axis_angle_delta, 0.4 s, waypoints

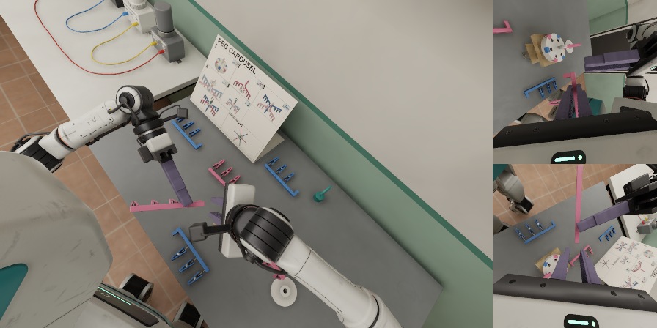R 384 -85 271, 28 43 -86, 84 33 44, 25. L 371 -8 257, -44 -70 -57, -28 -50 82, 11. Base. Camera 209 -156 832, 50 8 -86, 40 -90 14

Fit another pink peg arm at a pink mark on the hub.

right position: -0.4 1.3 0.1; rotation: 0.29 -0.47 0.84 7.5
left position: 0.0 0.0 0.0; gripper: 0.0
base: 0.0 0.0 0.0
